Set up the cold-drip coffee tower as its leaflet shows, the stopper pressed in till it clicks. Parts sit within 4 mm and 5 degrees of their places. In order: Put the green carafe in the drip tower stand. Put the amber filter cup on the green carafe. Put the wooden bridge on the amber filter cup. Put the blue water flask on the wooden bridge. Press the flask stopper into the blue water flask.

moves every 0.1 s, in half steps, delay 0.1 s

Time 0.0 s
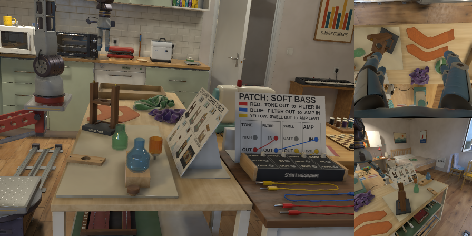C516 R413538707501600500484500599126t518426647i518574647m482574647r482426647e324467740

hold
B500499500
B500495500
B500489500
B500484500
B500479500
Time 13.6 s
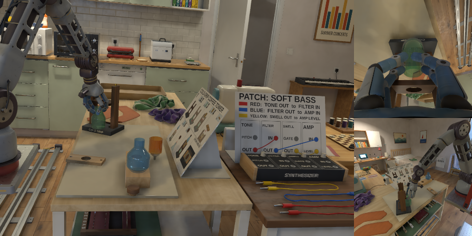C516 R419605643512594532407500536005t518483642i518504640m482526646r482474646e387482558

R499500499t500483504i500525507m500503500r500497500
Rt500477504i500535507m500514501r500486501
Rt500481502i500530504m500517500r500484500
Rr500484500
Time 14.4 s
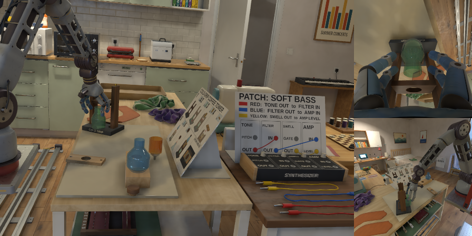C516 R419605643512594532407500536067t518458646i518541647m482543647r482457647e387482558

R493512484
R491526476500498500500
R487538468
R486546464
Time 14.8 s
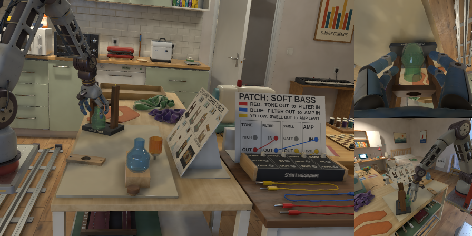C516 R418608639512594532406500535067t518458646i518542647m482542647r482457647e387482558

R488544470
R492536480
R496520490
hold
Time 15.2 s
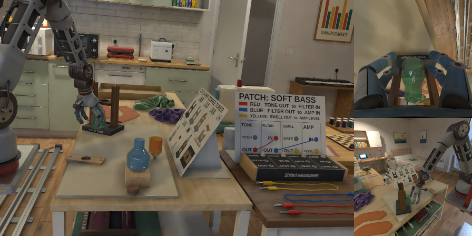C516 R415617633512594532406500535067t518458646i518542647m482542647r482457647e387483560

hold
hold
R501500504t500504500i500497500m500497500r500503500
R504500507t500507500i500493500m500493500r500507500
R505502509t500510500i500490500m500490500r500510500
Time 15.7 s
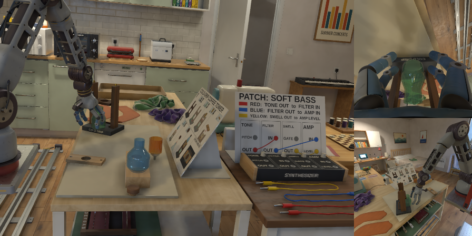C516 R415617633512594532406500535067t518459646i518541647m482542647r482458647e388484560

R505502511t500505500i500495500m500494500r500510500
R507502519t500505500i500495500m500495500r500505500
R509500524t500501500i500498500m500498500
R512500530t500506499i500491498m500491498r500507498
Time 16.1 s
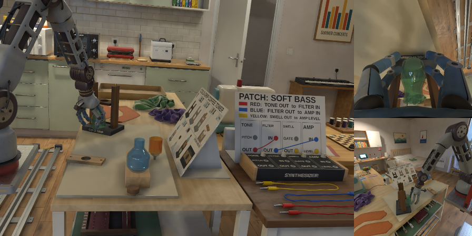C516 R416618635512594532406500535051t518467646i518534647m482534647r482467647e388485562

R513500537t500511498i500483496m500483496r500516496
R513500537t500517496i500476493m500476493r500524493
R512500533t500497501i500504501m500502501r500498501
R509498524t500492502
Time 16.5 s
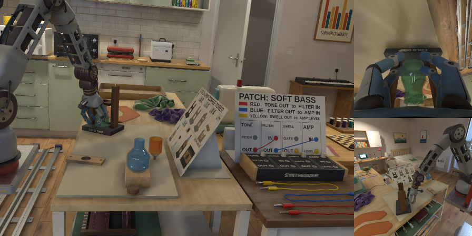C516 R419618643512594531406500535024t518478645i518519643m482520644r482480644e390488566

R505500514
R503500506
hold
hold
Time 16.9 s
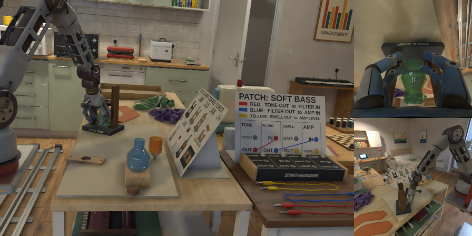C516 R420618647512594532406500535043t518471646i518529646m482529647r482471646e390489567

R499498484t500498500i500502500m500502500r500498500
R501496466t500495500i500505500m500506500r500495500
R521490450t500491500i500509500m500509500r500491500
R549484438500504500500t500489500i500511500m500511500r500489500
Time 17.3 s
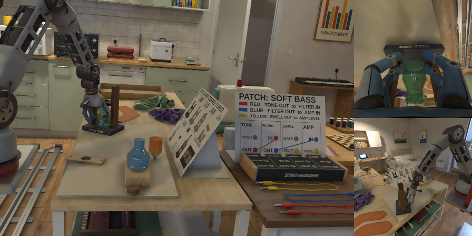C516 R420617643512594532406500535047t518469647i518531646m482531647r482469646e390488565

R567476428499514501500t500489500i500512500m500512500r500488500
R574472424494524503500t500489500i500512500m500512500r500488500
R577470422491532505500t500489500i500512500m500512500r500488500
R580468422489540505500t500490500i500510500m500510500r500490500
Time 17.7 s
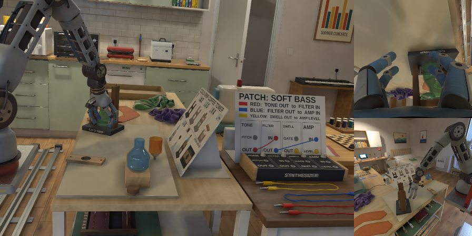C516 R433613629514595529410500543073t518456647i518544646m482544647r482456647e394483556

R582468423487544507500t500494500
R583466428487548510500
R583464428488550511500
R583464430488552511500
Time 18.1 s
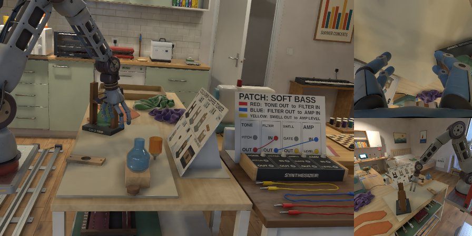C516 R448607615516597519424499565091t518446647i518553646m482553647r482447647e399480548

R586470430488552511500
R588478431490552512500
R590488429493550513500
R591500428495546513500
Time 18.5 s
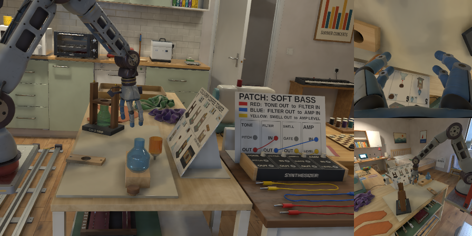C516 R468600598511599505457500591092t518446647i518554646m482554647r482446647e406481543

R590508426497542511500
R584512426497538511500
R568514438497530508500
R552514453498520504500
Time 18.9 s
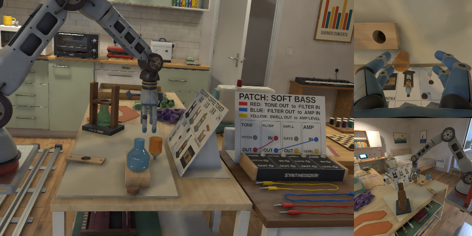C516 R486601582502600501488499599092t518446647i518554646m482554647r482446647e419486539

R529508475499510501500
hold
hold
hold
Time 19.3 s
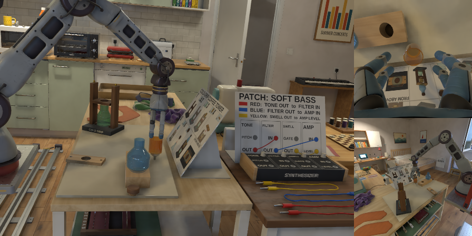C516 R493603576500600500497500600092t518446647i518554646m482554647r482446647e424489538

hold
hold
R499520501t500506500i500496500m500497500r500503500
R499538501t500509500i500492500m500493500r500507500
R500548500t500512500i500489500m500490500r500510500
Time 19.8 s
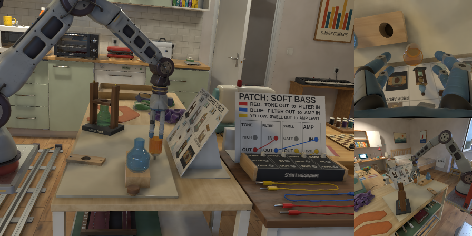C516 R493604576500600500497500600090t518447647i518553646m482554647r482447647e424489538

R500542500t500509500i500488500m500489500r500511500
R500532500i500488500m500489500r500512500
R500520500t500503500i500488500m500488500r500512500
R500510500t500503500i500488500m500488500r500512500
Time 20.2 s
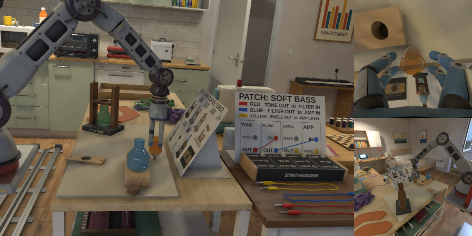C516 R493612576500600500497500600065t518459647i518540646m482542647r482458647e428493540

Rt500506500i500488500m500488500r500512500
Rt500509500i500489500m500488500r500512500
Rt500511500i500495500m500495500r500505500
Rt500511500i500501500r500500499
